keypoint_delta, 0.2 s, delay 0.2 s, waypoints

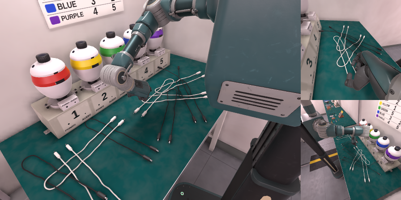R -71 455 604, -19 90 40, 96 8 28, 15, tips 17 26 107, 17 68 108, 7 44 74, -10 40 66, -21 39 60. Base. Camera 538, -2 62 78, 100 3 0

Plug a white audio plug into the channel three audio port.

R420528416516500512527497506t500499500i500500500m500500500r500501499l500500499 B500500500
